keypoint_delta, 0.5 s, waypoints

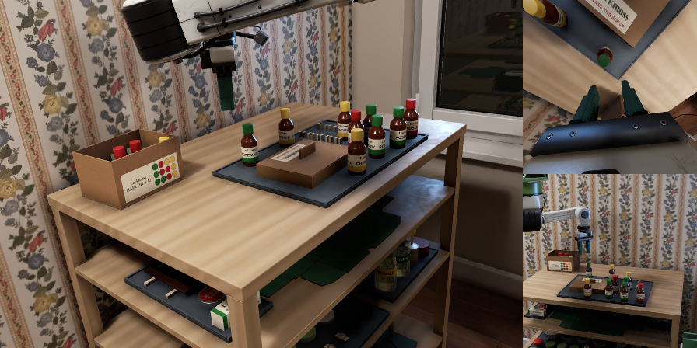R -96 248 1035, 0 100 0, 13 0 -99, 42. Base. Camera 412, -3 38 92, 100 8 0

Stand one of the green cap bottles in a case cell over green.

R549523512501499499501499499 B500500500
